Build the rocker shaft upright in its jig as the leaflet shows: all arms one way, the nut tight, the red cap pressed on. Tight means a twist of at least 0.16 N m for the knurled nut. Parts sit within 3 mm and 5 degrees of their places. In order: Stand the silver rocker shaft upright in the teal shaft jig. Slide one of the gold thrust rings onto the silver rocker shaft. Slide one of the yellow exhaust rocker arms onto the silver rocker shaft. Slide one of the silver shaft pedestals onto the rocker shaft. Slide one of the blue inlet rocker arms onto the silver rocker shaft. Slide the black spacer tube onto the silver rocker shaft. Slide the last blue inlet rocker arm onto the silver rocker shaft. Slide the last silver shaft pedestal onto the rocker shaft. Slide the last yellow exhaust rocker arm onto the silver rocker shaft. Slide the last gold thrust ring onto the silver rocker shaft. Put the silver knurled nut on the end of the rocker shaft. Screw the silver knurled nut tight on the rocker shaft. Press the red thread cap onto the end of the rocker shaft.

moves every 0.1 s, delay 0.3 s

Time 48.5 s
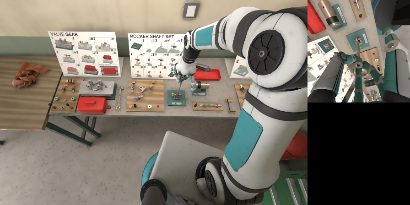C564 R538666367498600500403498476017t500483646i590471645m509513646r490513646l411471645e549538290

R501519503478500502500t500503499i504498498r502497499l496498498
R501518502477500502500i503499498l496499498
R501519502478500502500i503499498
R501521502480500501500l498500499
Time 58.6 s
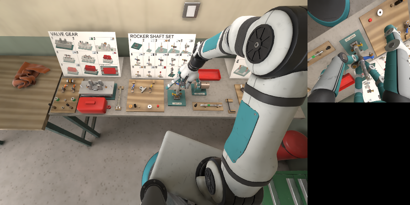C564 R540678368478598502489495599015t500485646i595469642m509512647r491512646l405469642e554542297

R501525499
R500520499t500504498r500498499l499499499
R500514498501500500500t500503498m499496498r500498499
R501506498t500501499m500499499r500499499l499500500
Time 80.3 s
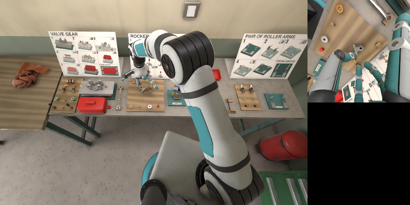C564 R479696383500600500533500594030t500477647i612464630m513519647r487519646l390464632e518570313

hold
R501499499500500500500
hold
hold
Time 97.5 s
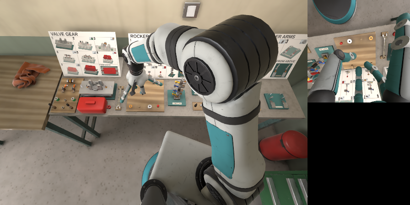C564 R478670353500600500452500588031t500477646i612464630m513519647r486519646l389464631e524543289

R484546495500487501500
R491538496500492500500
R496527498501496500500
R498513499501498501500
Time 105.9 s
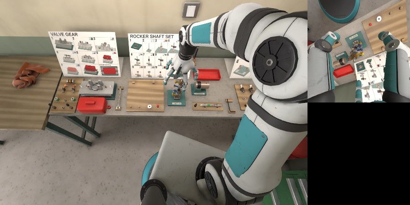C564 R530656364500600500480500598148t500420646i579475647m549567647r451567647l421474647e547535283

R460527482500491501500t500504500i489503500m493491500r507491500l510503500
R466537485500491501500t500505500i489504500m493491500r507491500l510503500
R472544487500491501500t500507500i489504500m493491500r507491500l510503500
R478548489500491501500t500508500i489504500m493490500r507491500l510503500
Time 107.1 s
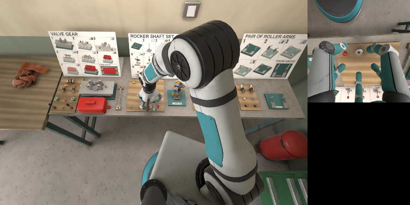C564 R493701349500600500446500584077t500446647i541487647m525534647r475535647l457486647e522552300

Rt500511500i495502500m497495500r504495500l506502500
Rt500511500i495502500m497496500r503496500l506502500
Rt500511500
Rt500502499i496501498m497496498r503496498l505502498
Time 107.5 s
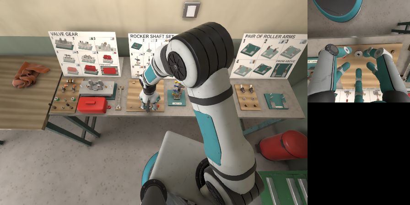C564 R493703349499600500445500584048t500461647i527491647m517523647r483523647l471490647e521554302

Rt500504498i492503496m495493496r505492496l509503496
Rt500503500i500499500m500501500r500500499l501500500
Rt500501500i500500501m500501500r500499500l501500500
Rt500503499i497501499m498498499r502498499l503501499
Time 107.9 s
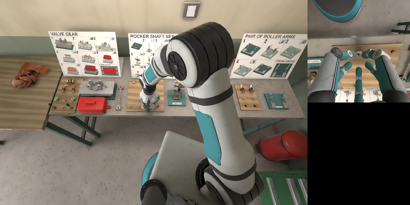C564 R493703349499600500445500584036t500469646i523493645m514519645r486519646l477492646e521554302

Rt500500501i502500501m502502501r499502501l498499501
Rt500500501i501500500m501500500r499501500l499500500
Rt500503499i497501499m499498499r501498499l502501499
R501501499t500502500i502499501m501502501r498502501l497499501
R500510499
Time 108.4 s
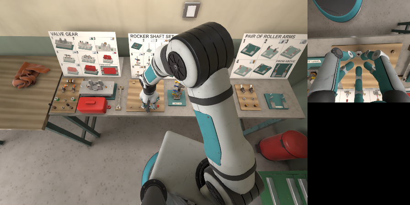C564 R493703349499600500445500584034t500472647i522493646m514519646r486519645l478493646e521554302

R500520499
R500523499
R501521498t500501500i499500500m499499500r501500500l502501500
R501512498t500505500i495502500m497496500r503497500l505502500
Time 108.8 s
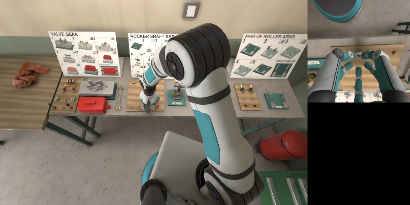C564 R493707349499600500445500584034t500474646i523492646m514520646r485520646l476492646e521556303

R500503499
R500500499t500505500i495502500m497496500r502497500l505502500
Rt500505500i496501500m497496500r502496500l505501500
R501500499m498497500r502496500l504501500
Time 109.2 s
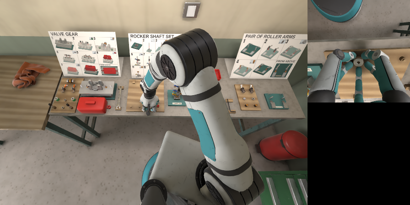C564 R493714348499600500445500584029t500477647i521493647m513518647r487519646l479493647e518562307

Rt500502499i496501498m498497498r502498499l504501498
Rt500504497i492503495m496494496r504494496l508503495
R500497499t500505497i491503495l508503495
R500486499t500504498i494502497m497495497r503495497l507502496
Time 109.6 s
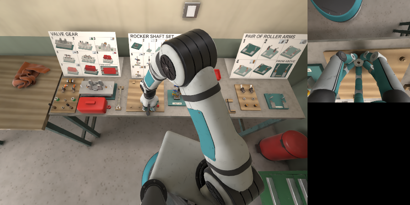C564 R493715349499600500445500584023t500481647i519494647m511515647r488517647l481494647e518562307

R501473499500498500500t500502499i495502498m498496498r502496498l505501498
R504460500500488500500
R506451501500477500500
R508447502500466500500t500503498m497496498r503496498l506502497
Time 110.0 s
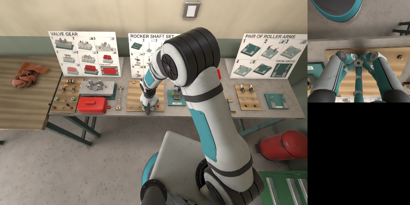C564 R493709348499600500444500583022t500481646i518494646m511515646r488516646l482494646e520558304

R510446503500458500500t500504498i494502497m497496497r504496497l507503496
R514447505500456499500t500505498i493503496m496495497r504495497l508503496
R518448506500455499500t500505498i492503496m496494496r504494496l508503496
R522450507500455500500
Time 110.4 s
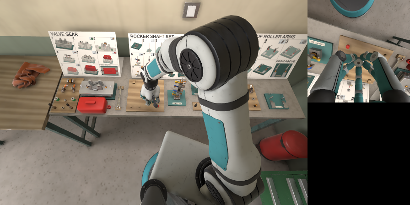C564 R496686350499600500412499547022t500481646i518494646m511515646r488516646l482494646e528545293

R526453509500456500500l508502496
R531460511500457499500
R535468513500458499500
R541478515500460500500
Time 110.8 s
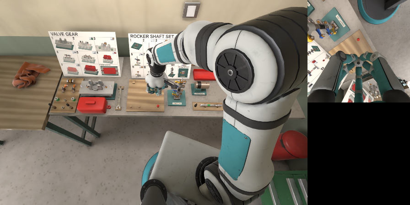C564 R505664354499600500402499480022t500481646i517494646m510515646r488516645l482494646e538536282

R547488518500461500500
R548496518500463500500
R545500517500467500500
R533505512501477499500
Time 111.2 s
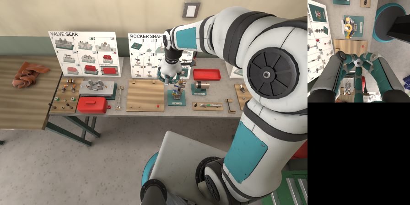C564 R520655360499600500427499432022t500481646i517494646m510515646r488516645l482494646e544534279

R519510506501487499500
R508507501501494499500t500503498i494502497m497496498r503495498l507502497
R502502499i495502497m498497498r502497498l505502497
hold
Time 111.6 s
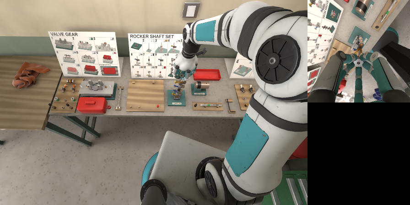C564 R537656366499600500461499408022t500481646i517494646m510515646r488516645l482494646e548535283

R501499499500500500500t500503499
R501499499t500502499r503496498
hold
hold
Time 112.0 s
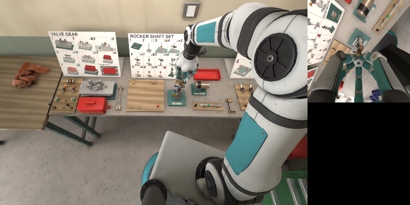C564 R538658367500600500464500407023t500481645i517494646m511515646r488517646l481494646e549535285

hold
R500504499
R500509499i496502498m498497499r502497498l505501498
R501512498t500502499i497501498m499498499l504501498
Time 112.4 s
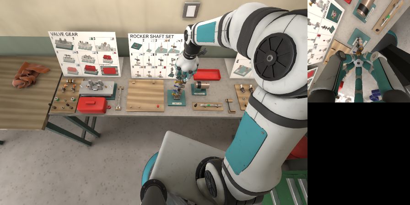C564 R538658367500600500464500407023t500481646i517494646m511515646r488517646l481494646e549536285

R501512498i497501499r502497499
R500509498
R500506498500503500500
R500503499500522500500
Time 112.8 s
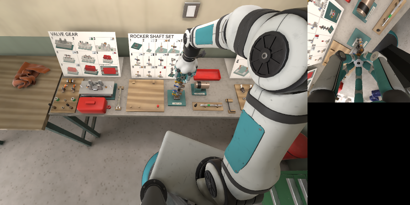C564 R538662367500600500464500407023t500481646i518494646m511515646r488517645l481494646e549537287

R500500499500541500500
R501500498500550500500
R501500499500552500500
R501500499500552500500
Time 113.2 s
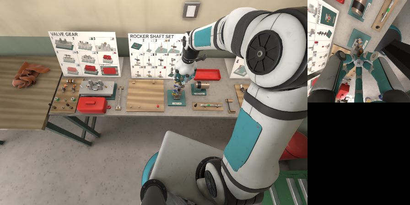C564 R538664367500600500444500417023t500481646i518494646m511515646r489517646l481494646e548538289

R500500499500551500500t500501500i497503498m498498499l504500499
R500500498500551500500
R501500498500552500500
R501500499500552500500
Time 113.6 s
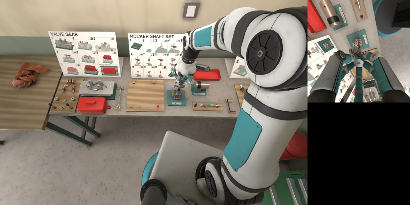C564 R538665367500600500402499482023t500481646i518494646m511515646r489517646l481495646e548538289

R501500499500551500500
R501500499500551500500
R500500498500551500500
R500500498500551500500
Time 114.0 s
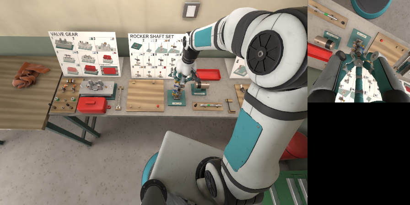C564 R538665367500600500418500558023t500481646i518494646m511515646r489517646l481494646e548537289

R501500499499552500500m498499499r500496498
R501500499499552500500
R501500499500551500500
R501500498500551500500
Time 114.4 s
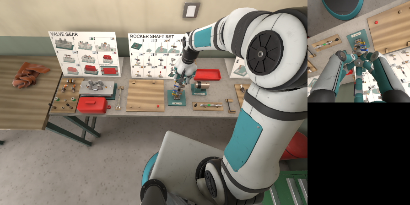C564 R538665367500600500483500599023t500481646i518494646m511515646r489517646l481494646e548537288

R501500498500552500500
R501500499500552500500
R500500499500551500500
R500500498500551500500
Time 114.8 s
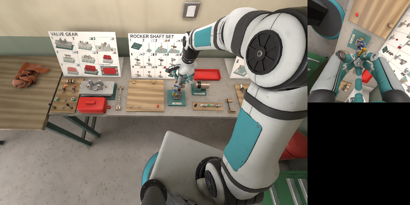C564 R538665367500600499566501575023t500481646i518494646m511515646r488516645l481494646e548538289

R501500498500551500500t500502499r502497499
R501500498500552500500
R501500499500552500500
R501500499500551500500
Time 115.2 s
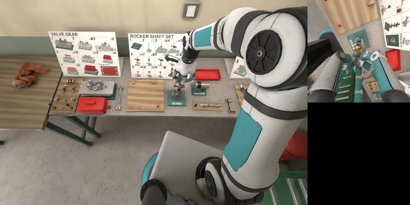C564 R538665367499600500600501506023t500481646i518494646m511515646r488516645l481494646e548538289

R501500498500551499500
R500500498500551499500
R500500499500548500500
R501500499500530500500
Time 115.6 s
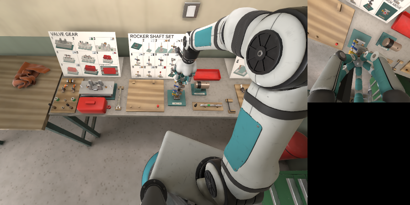C564 R538665367500600500574500433023t500481646i518494646m511516646r488517646l481494646e548538289

R501500498500510500500
hold
hold
R500500499500497500500i497501499r501498499l503500499
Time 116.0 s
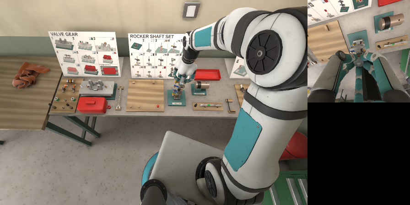C564 R538665367500600500536500407023t500481646i518494646m511516646r488517646l481494646e548538289

R500500499500492500500t500501500i499500500m500499500r500499500l501500500
R501500498500475500500t500499500i501500500m501500500r500501500l499500500
R501500498501458500500m501501500r500501500
R501500499501450500500t500499500i501500500r500501500l499500500
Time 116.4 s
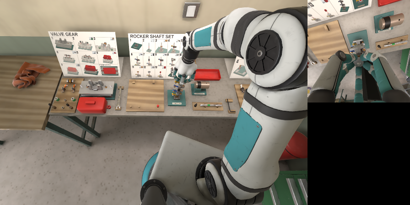C564 R538665367499600500540500409023t500481646i518494646m511516646r488517646l481494647e548538289

R500499499500448500500t500499500i502499500m501501500r499501500l499500500
R500499498500448500500t500497500i503499500m502502500r498503500l497499500
R501499498500449500500r499502500
R501499499500450501500i502499500r499501500l497499500
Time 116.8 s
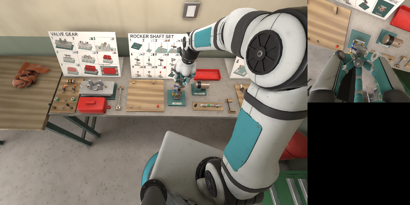C564 R538665367500600500590500457026t500479646i520494646m512517646r487518646l480493647e548538289

R501499499500449501500t500498500i502499500m501501500
R501499499501449500500m501501500r499501500
R500499499501449500500
R500499498500449500500r499501501
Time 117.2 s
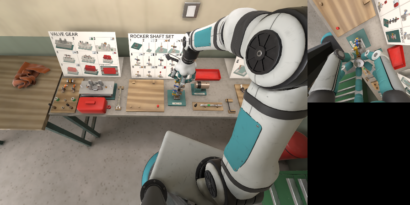C564 R538665367499600500597501524031t500477646i522493646m513519646r486519646l477492647e548538289

R501499498500450500500
R501499499500450500500
R501499499500449500500
R500499499500449500500
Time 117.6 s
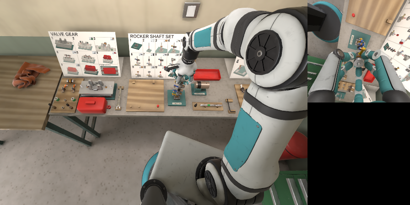C564 R538665367500600500552500585033t500475646i523493646m514520646r485520646l477492647e548538289

R500499499500449501500
R501499498500449501500
R501499498501449500500
R501499499501449500500
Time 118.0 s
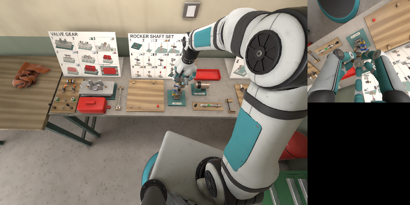C564 R538665367499600499467500594034t500475646i523493646m514520646r485520647l477492647e548538289

R500499499500450500500
R500499499500450500500
R501499499501449500500
R501499498501449500500
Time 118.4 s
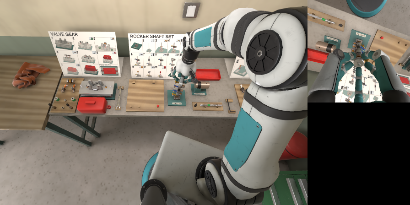C564 R538665367499600500410500544034t500475646i523493646m514520646r485520647l477492647e548538289

R501499498500449500500
R500499499500449500500
R500499499500449500500
R501499498501449500500
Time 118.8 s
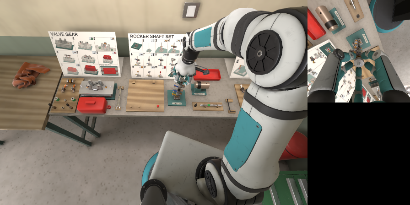C564 R538665367500600500405500467034t500475646i523493646m514520646r485520647l477492647e548538289

R501499498501450501500
R501498498500450501500
R501498499500463500500
R500499499500484500500
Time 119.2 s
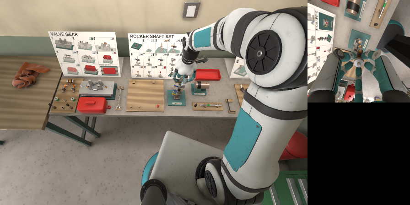C564 R538665367499600500456500410034t500475646i523493646m514520646r485520647l477492647e549538289

R500500499500496500500
Ri501499501r501499500l501500500
Rt500503501i497500501m499498501r503496500l504501500
Rt500504501i496501501m498497501r503495500l505502500
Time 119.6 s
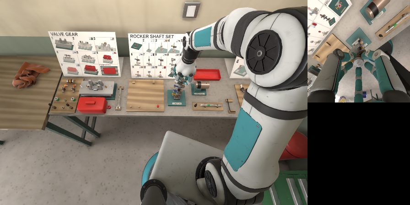C564 R538665367500600499489499401034t500475646i523493646m514520646r485520647l477492647e548538289

Rt500505501i495502500r504495500l505502500
Rt500506500i494502500m497495500r504495500l505502500
Rt500506499i494502499m496495499r504495499l505502499
Rt500501499i499500499m496495499r501499499l506502499
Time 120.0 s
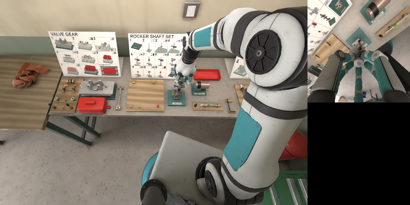C564 R538665367500600499489499401027t500479647i520493647m513518647r488517647l481494647e548538289

R501499498500514500500t500505497i495502497m497496497r504494496l505502497
R501499498500535500500i494502497m497495497
R501499499500547500500i494503497m497496497
R501499499500551500500l505501497
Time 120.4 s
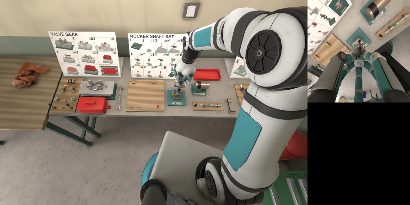C564 R538665367500600499485499401024t500480648i519494647m512516648r489516648l483494648e548538289

R500499499500552500500
R500498498500551500500
R501498498500551499500
R501499499500551499500
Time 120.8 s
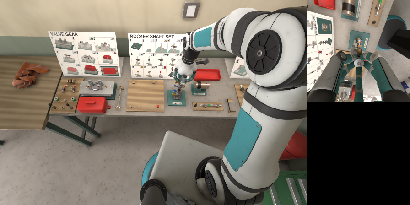C564 R538665367499600500418499443023t500481647i518494647m512515647r489516647l483495647e549538289

R500499499500551500500
R500498499500551501500
R501498498500551500500
R501499498500551500500m496497497r503493497l505500498
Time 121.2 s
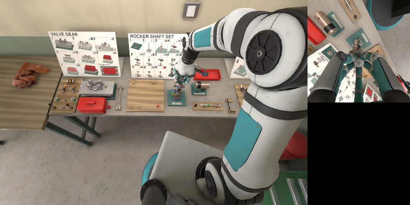C564 R538665367500600500402500517023t500481647i518494647m512515647r489516647l483495647e548538289

R500499499500551500500
R500498499499552500500
R500499499500552500500
R501499499500551500500
